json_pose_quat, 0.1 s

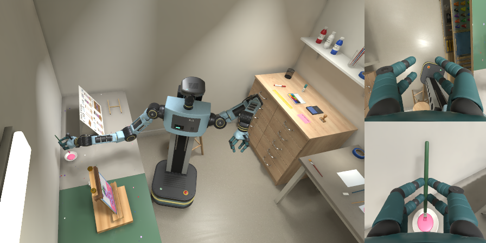R 292 -851 158, -8 -90 -42, -100 8 2, 1, tips 19 -7 131, 19 10 131, -19 9 130, -19 -8 130. L 340 336 455, 31 0 -95, 26 -96 9, 36, tips 19 26 131, 19 -26 131, -19 -26 131, -19 26 131. Base. Camera 1331 -36 1589, -71 1 -70, -11 99 12
{"right": {"position": [0.292, -0.851, 0.158], "rotation": [0.400, 0.576, -0.616, 0.359], "gripper": 0.001, "thumb": [0.019, -0.007, 0.131], "index": [0.019, 0.010, 0.131], "middle": [-0.019, 0.009, 0.130], "ring": [-0.019, -0.008, 0.130]}, "left": {"position": [0.340, 0.336, 0.455], "rotation": [0.023, 0.979, 0.134, 0.154], "gripper": 0.036, "thumb": [0.019, 0.026, 0.131], "index": [0.019, -0.026, 0.131], "middle": [-0.019, -0.026, 0.131], "ring": [-0.019, 0.026, 0.131]}, "base": [0.000, 0.000, 0.000]}

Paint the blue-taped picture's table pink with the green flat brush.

{"right": {"position": [0.293, -0.850, 0.158], "gripper": 0.000, "thumb": [0.019, 0.018, 0.116], "index": [0.018, -0.028, 0.102], "middle": [-0.020, -0.029, 0.101], "ring": [-0.020, 0.029, 0.100]}, "left": {"position": [0.340, 0.335, 0.455], "index": [0.019, -0.027, 0.131], "middle": [-0.019, -0.026, 0.132]}}
